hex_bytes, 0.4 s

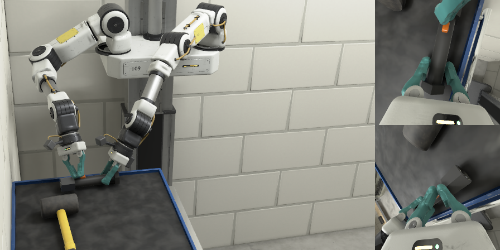R -281 878 1417, 28 82 -50, -90 40 16, 0. L -203 905 1447, -48 80 -35, -33 20 92, 27. Camera 930, 2 44 90, 100 -5 0

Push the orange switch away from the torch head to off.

7A67A5826800800800FFF800800800800800800FFF
